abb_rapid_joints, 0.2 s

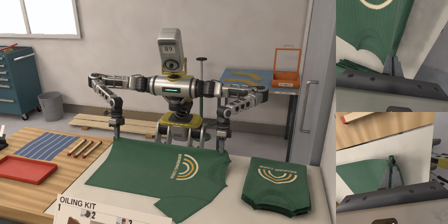R joints 117 70 -125 132 -99 72 -29, 357 -267 895, 17 0 -99, -99 0 -17, 6. L joints 119 88 -125 127 -99 77 -49, 354 354 896, 18 0 -98, -98 -1 -18, 4. Torso joints 370. Base. Camera 1726 554 1729, -86 -31 -40, -32 95 -4
T_ROB_R: MoveAbsJ [116.5,70.1,-124.8,131.7,-98.7,72.2,-29.0], vmax, fine, tool0;
T_ROB_R: g_MoveTo 5.8;
T_ROB_L: MoveAbsJ [119.1,87.6,-124.6,126.9,-99.3,77.0,-49.4], vmax, fine, tool0;
T_ROB_L: g_MoveTo 3.8;
Set_torso [369.8];
Set_base [0.0,0.0,0.0];

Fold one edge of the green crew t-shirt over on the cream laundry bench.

T_ROB_R: MoveAbsJ [111.1,72.2,-122.9,134.2,-103.3,72.0,-27.2], vmax, fine, tool0;
T_ROB_R: g_MoveTo 7.8;
T_ROB_L: MoveAbsJ [117.0,89.8,-126.1,129.0,-102.7,75.2,-48.7], vmax, fine, tool0;
T_ROB_L: g_MoveTo 0.9;
